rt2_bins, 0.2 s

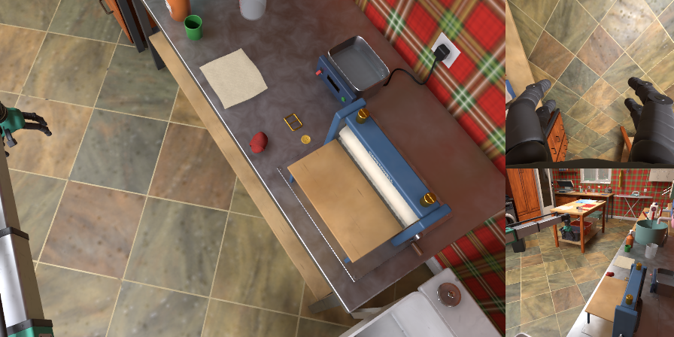R 939 -172 73, 0 0 -100, 2 100 0, 115, tips 18 -66 147, 18 66 147, -18 66 147, -18 -66 147. Camera 127 -460 1279, 29 -18 -94, -53 -85 0

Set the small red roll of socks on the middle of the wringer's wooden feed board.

0 105 116 128 128 128 117 53 128 131 127 128 123 128 128 123 128 128 133 128
